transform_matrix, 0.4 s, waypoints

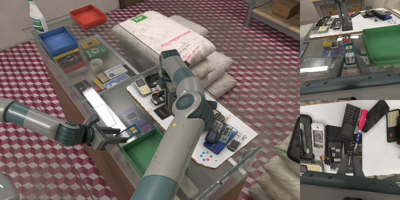R 788 -275 21, 0 0 -100, -85 -53 0, 19. L 585 -94 17, 54 -52 -66, -69 -72 0, 46. Camera -62 -363 934, 68 14 -72, 17 -99 -4
right matrix: 0.526 -0.850 0.003 0.788 -0.850 -0.526 -0.003 -0.275 0.004 0.000 -1.000 0.021; gripper: 0.019
left matrix: 0.480 -0.691 0.541 0.585 -0.458 -0.723 -0.517 -0.094 0.748 0.000 -0.664 0.017; gripper: 0.046

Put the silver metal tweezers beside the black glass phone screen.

right matrix: 0.526 -0.850 0.001 0.789 -0.850 -0.526 -0.004 -0.274 0.004 0.001 -1.000 0.018; gripper: 0.013
left matrix: 0.485 -0.689 0.539 0.586 -0.463 -0.725 -0.510 -0.095 0.742 -0.003 -0.670 0.011; gripper: 0.036
